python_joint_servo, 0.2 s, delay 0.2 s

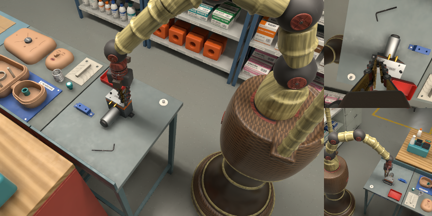R joints -13 19 45 73 0 41 -86, 624 141 116, 1 1 -100, 99 16 1, 8. Torso joints 290. Base. Camera 198 716 1017, 23 -54 -81, -92 -39 -1
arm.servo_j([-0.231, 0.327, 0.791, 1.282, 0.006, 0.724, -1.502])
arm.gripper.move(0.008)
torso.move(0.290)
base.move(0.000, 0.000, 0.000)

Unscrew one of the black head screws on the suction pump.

arm.servo_j([-0.229, 0.321, 0.789, 1.301, 0.004, 0.718, -2.453])
arm.gripper.move(0.005)
